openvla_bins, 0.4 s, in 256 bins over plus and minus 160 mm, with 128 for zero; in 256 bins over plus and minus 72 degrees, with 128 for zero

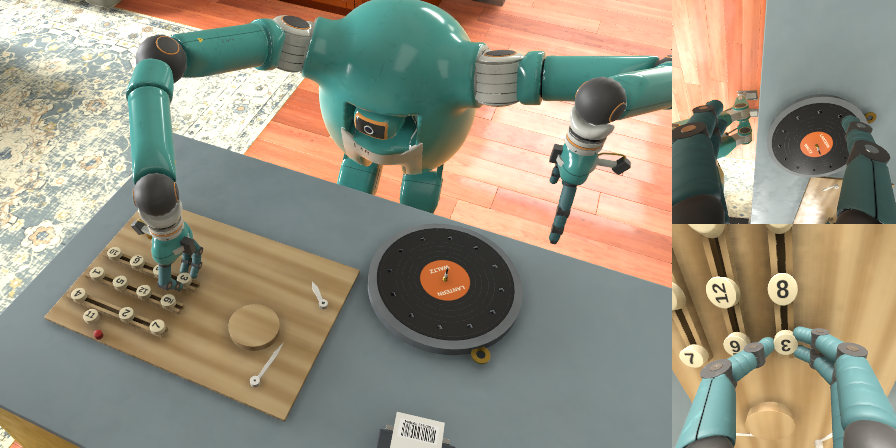R -299 105 1171, 0 66 76, 39 -69 60, 19, tips 0 -18 145, 12 18 146, -12 18 146. L 405 -34 1092, 0 66 75, -30 72 -63, 126, tips 0 75 145, 12 -74 147, -12 -74 146. Base. Camera 986, 0 -66 -75

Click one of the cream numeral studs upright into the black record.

128 123 122 128 128 128 7 128 130 127 128 126 127 128 126 128 128 128 128 128 128 128 255 128 128 128 128 128 128 128 128 128 128 128 128
